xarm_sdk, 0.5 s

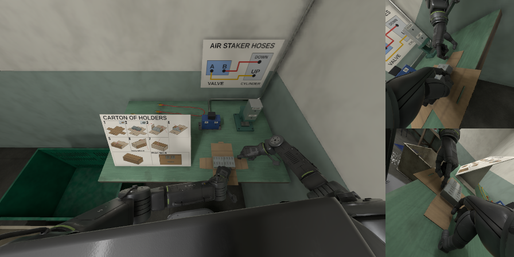R 387 -338 7, 1 9 -100, 18 98 9, 24, tips 13 14 91, 14 65 92, 5 36 63, -8 34 56, -18 33 50. L 306 -197 10, 7 -5 -100, -78 62 -9, 0, tips 28 -66 79, 24 -92 102, 4 -34 54, -8 -32 49, -18 -32 46. Base. Camera 124 -12 740, 57 -7 -82, -12 -99 0
right.set_servo_cartesian([387.0, -337.7, 7.3, 174.7, -0.1, 169.7])
right.set_gripper_position(253)
right.move_thumb(13.4, 14.1, 90.6)
right.move_index(13.5, 65.0, 91.7)
right.move_middle(5.5, 36.5, 62.5)
right.move_ring(-8.2, 33.5, 55.7)
right.move_little(-18.0, 32.9, 50.2)
left.set_servo_cartesian([305.7, -197.1, 9.8, -175.0, 0.3, -128.3])
left.set_gripper_position(0)
left.move_thumb(27.7, -65.7, 79.2)
left.move_index(24.1, -92.3, 101.5)
left.move_middle(4.3, -34.2, 54.1)
left.move_ring(-8.1, -31.6, 49.1)
left.move_little(-18.1, -31.6, 45.7)
base.move(0.0, 0.0, 0.0)

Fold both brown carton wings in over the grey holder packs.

right.set_servo_cartesian([387.2, -337.7, 7.3, 174.7, -0.1, 169.5])
right.set_gripper_position(249)
right.move_index(13.4, 64.6, 92.0)
right.move_middle(5.7, 36.5, 62.6)
right.move_ring(-8.2, 34.3, 55.4)
right.move_little(-18.1, 32.9, 50.5)
left.set_servo_cartesian([303.4, -98.3, 25.5, -174.9, 0.3, -126.7])
left.move_thumb(27.8, -65.4, 79.5)
left.move_index(24.0, -92.6, 101.4)
left.move_middle(4.3, -34.2, 54.0)
left.move_little(-17.9, -31.6, 45.6)
